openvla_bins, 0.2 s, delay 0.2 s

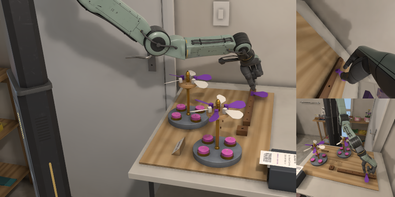R 466 -60 1702, 33 89 30, 33 -41 85, 5, tips 19 39 149, 21 74 151, 8 53 89, -13 48 79. Base. Camera 1622, -6 -90 -42

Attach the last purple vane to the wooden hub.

128 128 128 128 128 129 11 128 128 128 128 128 128 128 128 128 128 128 128 128 128 128
